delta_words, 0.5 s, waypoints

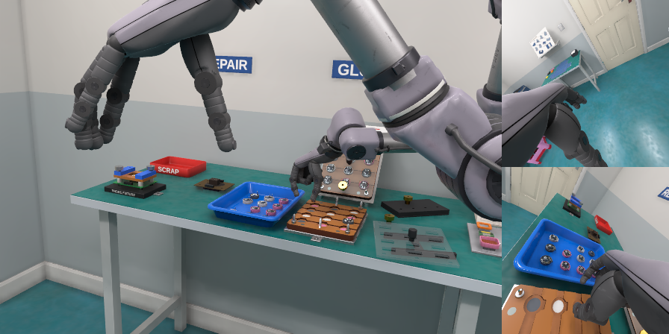R 159 349 1081, 0 100 -1, -68 0 73, 21, tips 15 21 124, 23 71 125, 5 44 74, -11 40 66, -27 38 59. L -79 73 384, 0 100 0, 100 0 -7, 96, tips 15 12 123, 26 -105 124, 5 -106 125, -16 -106 122, -40 -102 103. Base. Camera 421, 1 25 97, 100 -4 0

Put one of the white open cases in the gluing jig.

R left 149 down 13 away 104 cw 14 open 1t500499500i500500500m500499499r500500500l500500500 L right 0 tipaway 0 B500500500
